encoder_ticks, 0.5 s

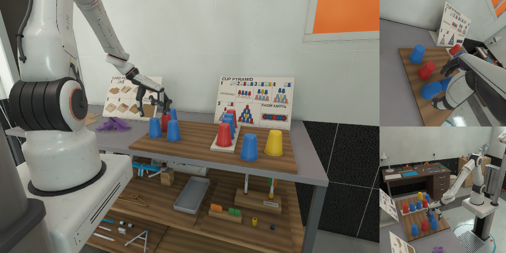R joints -8 17 113 -65 57 91, 611 -43 942, -1 0 -100, 43 -90 0, 88, tips 21 11 177, 34 121 178, 9 121 178, -14 57 94, -30 56 85. Torso joints 526. Base. Camera -339 -365 1214, 93 14 -34, 14 -99 -3
1955,2245,3338,1311,2699,3079,88,21,11,177,34,121,178,9,121,178,-14,57,94,-30,56,85,526,0,0,2048

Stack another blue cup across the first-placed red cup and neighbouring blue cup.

1955,2305,3353,1273,2645,3174,45,21,32,177,34,96,178,9,96,178,-15,57,94,-30,56,84,526,0,0,2048
